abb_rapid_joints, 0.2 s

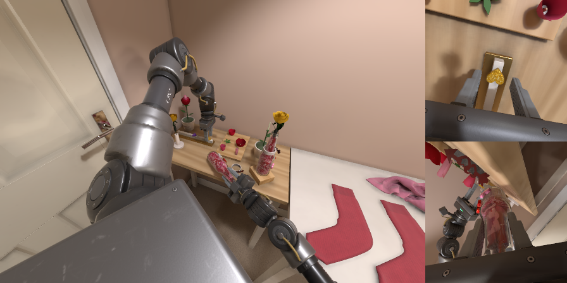R joints 43 -11 -81 80 -9 -13 -8, 391 355 51, 13 98 -16, -66 -4 -75, 36. L joints -51 133 -6 81 -25 34 -117, 480 632 54, 1 -2 -100, -87 -50 0, 46. Torso joints 620. Base. Head 54 39. Camera 101 70 567, 46 63 -63, 81 -59 0
T_ROB_R: MoveAbsJ [43.1,-11.1,-81.5,80.0,-8.9,-12.8,-7.6], vmax, fine, tool0;
T_ROB_R: g_MoveTo 36.3;
T_ROB_L: MoveAbsJ [-50.9,133.4,-6.1,81.3,-24.8,34.2,-117.3], vmax, fine, tool0;
T_ROB_L: g_MoveTo 46.1;
Set_torso [619.7];
Set_base [0.0,0.0,0.0];
Set_head [54.0,39.1];

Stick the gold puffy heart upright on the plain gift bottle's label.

T_ROB_R: MoveAbsJ [43.0,-11.1,-81.5,79.8,-8.8,-12.7,-7.6], vmax, fine, tool0;
T_ROB_R: g_MoveTo 27.2;
T_ROB_L: MoveAbsJ [-52.4,133.0,-5.4,81.0,-24.2,33.5,-116.6], vmax, fine, tool0;
